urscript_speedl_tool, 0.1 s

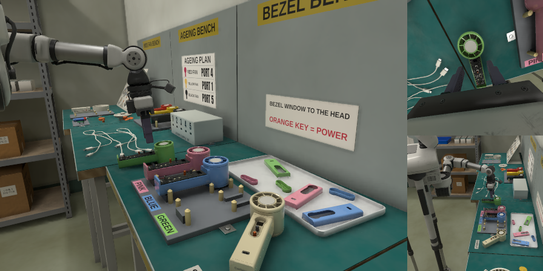R -171 205 787, 7 100 2, 30 0 -95, 52. Base. Camera 290, -1 26 97, 100 4 0

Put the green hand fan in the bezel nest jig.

speedl(in_tool([0.001, 0.003, 0.026, 0.00, 0.00, 0.00]), a=5)
rq_move(134)
set_base([0.000, 0.000, 0.00])
